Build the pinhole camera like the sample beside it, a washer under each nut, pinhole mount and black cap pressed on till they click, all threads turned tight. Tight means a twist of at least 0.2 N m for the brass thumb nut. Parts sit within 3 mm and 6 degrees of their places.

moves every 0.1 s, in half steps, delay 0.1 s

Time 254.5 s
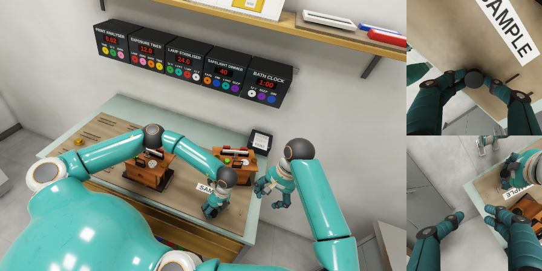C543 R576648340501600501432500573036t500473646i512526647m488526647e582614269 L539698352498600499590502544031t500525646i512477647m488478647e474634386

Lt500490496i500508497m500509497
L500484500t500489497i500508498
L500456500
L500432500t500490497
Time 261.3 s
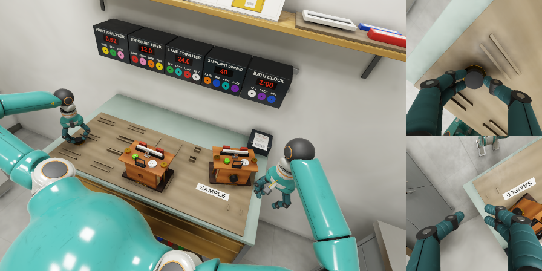C543 R576648340501600501432500573036t500473646i512526647m488526647e582613269 L373694431498600498590502544028t500524645i512479646m488479646e336619370

hold
Lt500493498i500506498m500506499
Lt500497500i500502500m500502500
Lt500501500i500499500m500499500
Lt500502500i500498500m500498500
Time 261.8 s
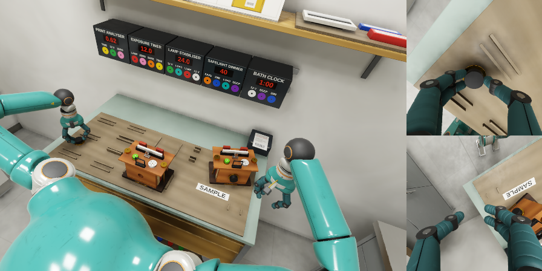C543 R576648340501600501432500573036t500473646i512526647m488526647e582613269 L373694431498600499590502544030t500525645i512478646m488478646e336619370

Lt500503500i500497500m500497500
Lt500503500i500497500m500497500
Li500497500m500497500
Lt500501500i500497500m500497500
L500498500
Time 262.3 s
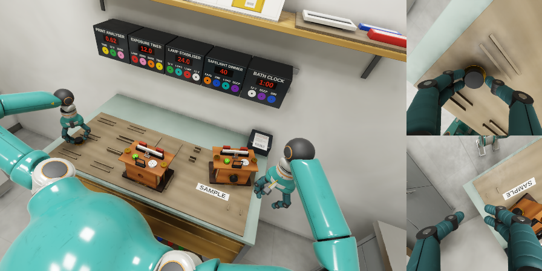C543 R576648340501600501432500573036t500473646i512526647m488526647e582613269 L373694431498600499590502544037t500529645i512474646m488474647e336619370

L502484499i500498500m500498500
L502472499501500502500
L500478497
hold
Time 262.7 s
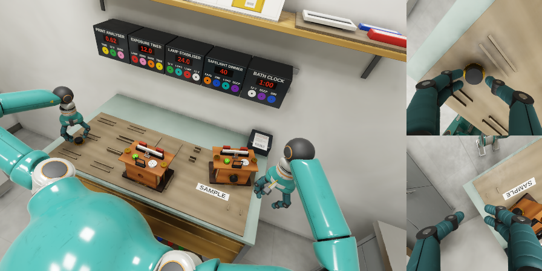C543 R576648340501600501432500573036t500473646i512526647m488526647e582613269 L373691431498600499590503543039t500529645i512472646m488472647e336619370

hold
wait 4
L500502500
hold
hold
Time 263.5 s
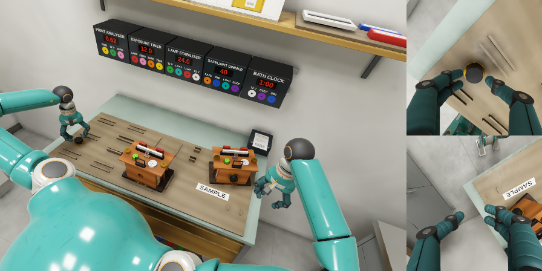C543 R576648340501600501432500573036t500473646i512526647m488526647e582613269 L373691431497600499590503544039t500529645i512472646m488472647e336618369

hold
Lt500495500i500505500m500505500
L498500501
Lt500495500m500505500
Lt500495500i500505500m500505500
Lt500495500i500505500m500505500
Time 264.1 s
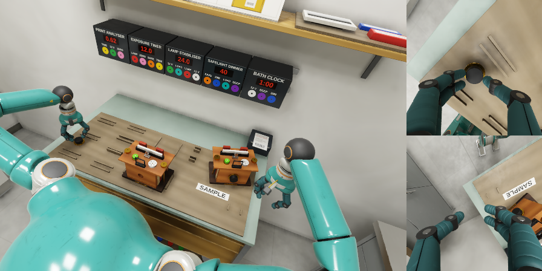C543 R576648340501600501432500573036t500473646i512526647m488526647e582613269 L373691431497600499590503544030t500524645i512477646m488477647e336618369

Lt500495500m500505500
Lt500495500i500505500m500505500
Lt500495500i500505500m500505500
Lt500495500m500505500
